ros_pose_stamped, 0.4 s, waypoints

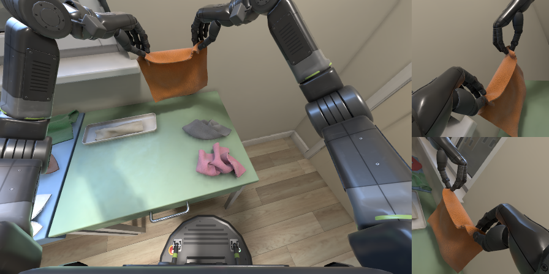R 650 20 1076, 21 37 -91, 47 78 42, 2, tips 19 43 122, 20 61 126, 4 60 125, -13 55 122, -28 57 110. L 605 195 1076, 36 -21 -91, -78 46 -42, 0, tips 14 -43 122, 21 -57 125, 4 -57 124, -13 -52 122, -28 -55 109. Base. Head 0 48. Camera 130 1 1291, 58 0 -82, 0 -100 0
right_pose: {position: {x: 0.6505, y: 0.0204, z: 1.0763}, orientation: {x: 0.260, y: 0.941, z: 0.209, w: 0.053}}
right_gripper: {position: 0.0022}
right_thumb: {thumb_x: 0.0188, thumb_y: 0.0432, thumb_z: 0.1224}
right_index: {index_x: 0.0204, index_y: 0.0605, index_z: 0.1256}
right_middle: {middle_x: 0.0041, middle_y: 0.0602, middle_z: 0.1251}
right_ring: {ring_x: -0.0128, ring_y: 0.0553, ring_z: 0.1221}
right_little: {little_x: -0.0277, little_y: 0.0569, little_z: 0.1095}
left_pose: {position: {x: 0.6052, y: 0.1953, z: 1.0757}, orientation: {x: -0.485, y: 0.848, z: -0.186, w: 0.104}}
left_gripper: {position: 0.0000}
left_thumb: {thumb_x: 0.0141, thumb_y: -0.0425, thumb_z: 0.1218}
left_index: {index_x: 0.0207, index_y: -0.0567, index_z: 0.1250}
left_middle: {middle_x: 0.0038, middle_y: -0.0569, middle_z: 0.1241}
left_ring: {ring_x: -0.0129, ring_y: -0.0523, ring_z: 0.1220}
left_little: {little_x: -0.0275, little_y: -0.0546, little_z: 0.1095}
base: {forward: 0.0000, left: 0.0000, turn_left: 0.000}
head: {pan: 0.001, tilt: 0.837}

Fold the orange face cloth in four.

right_pose: {position: {x: 0.6503, y: 0.0217, z: 1.0760}, orientation: {x: 0.260, y: 0.941, z: 0.209, w: 0.053}}
right_gripper: {position: 0.0000}
right_thumb: {thumb_x: 0.0168, thumb_y: 0.0525, thumb_z: 0.1189}
right_index: {index_x: 0.0202, index_y: 0.0506, index_z: 0.1225}
right_middle: {middle_x: 0.0043, middle_y: 0.0559, middle_z: 0.1232}
right_ring: {ring_x: -0.0128, ring_y: 0.0550, ring_z: 0.1221}
right_little: {little_x: -0.0275, little_y: 0.0576, little_z: 0.1095}
left_pose: {position: {x: 0.6054, y: 0.1930, z: 1.0767}, orientation: {x: -0.485, y: 0.848, z: -0.186, w: 0.104}}
left_thumb: {thumb_x: 0.0165, thumb_y: -0.0524, thumb_z: 0.1180}
left_index: {index_x: 0.0205, index_y: -0.0492, index_z: 0.1225}
left_middle: {middle_x: 0.0041, middle_y: -0.0539, middle_z: 0.1228}
left_little: {little_x: -0.0276, little_y: -0.0545, little_z: 0.1095}
head: {pan: 0.003, tilt: 0.837}
